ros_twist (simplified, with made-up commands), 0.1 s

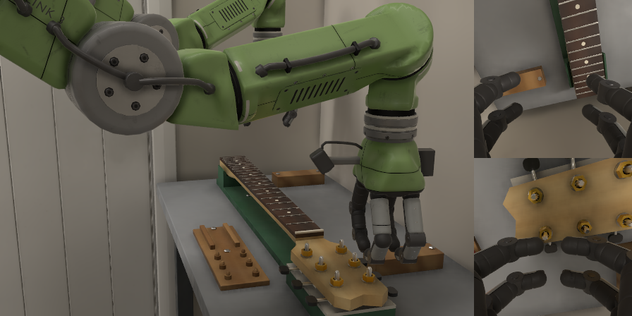R 475 -125 937, 0 0 -100, 17 98 0, 14, tips 19 -15 130, 18 15 130, -18 14 130, -18 -15 131. L 482 412 1015, 0 0 -100, -97 26 0, 66, tips 19 41 146, 18 -41 146, -18 -41 146, -18 41 146. Base. Camera 159 -706 1222, 22 94 -24, 97 -23 0

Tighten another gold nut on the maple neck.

right_twist: {linear: {x: 0.000, y: 0.130, z: -0.008}, angular: {x: 0.00, y: 0.00, z: 1.56}}
right_gripper: {position: 0.015}
right_thumb: {thumb_x: 0.000, thumb_y: 0.000, thumb_z: 0.000}
right_index: {index_x: 0.000, index_y: 0.000, index_z: 0.000}
right_middle: {middle_x: 0.000, middle_y: 0.000, middle_z: 0.000}
right_ring: {ring_x: 0.000, ring_y: 0.000, ring_z: 0.000}
left_twist: {linear: {x: 0.000, y: 0.000, z: 0.000}, angular: {x: 0.00, y: 0.00, z: 0.00}}
left_gripper: {position: 0.066}
left_thumb: {thumb_x: 0.000, thumb_y: 0.000, thumb_z: 0.000}
left_index: {index_x: 0.000, index_y: 0.000, index_z: 0.000}
left_middle: {middle_x: 0.000, middle_y: 0.000, middle_z: 0.000}
left_ring: {ring_x: 0.000, ring_y: 0.000, ring_z: 0.000}
cmd_vel: {linear: {x: 0.000, y: 0.000}, angular: {z: 0.00}}
